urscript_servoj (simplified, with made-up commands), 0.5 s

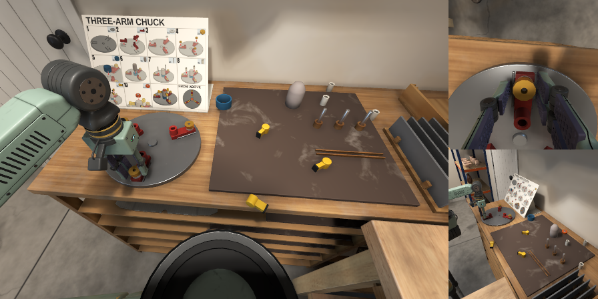R joints -100 96 71 126 74 101 155, 523 214 916, 1 0 -100, 7 100 0, 36. Torso joints 614. Camera 232 -4 1338, 63 -4 -78, -6 -100 0
servoj([-1.7386, 1.6718, 1.2402, 2.2069, 1.2889, 1.7644, 2.7010])
rq_move(179)
set_torso([0.614])

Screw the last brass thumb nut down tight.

servoj([-1.7637, 1.7567, 1.2774, 2.2073, 1.2496, 1.6841, 2.1233])
set_torso([0.613])
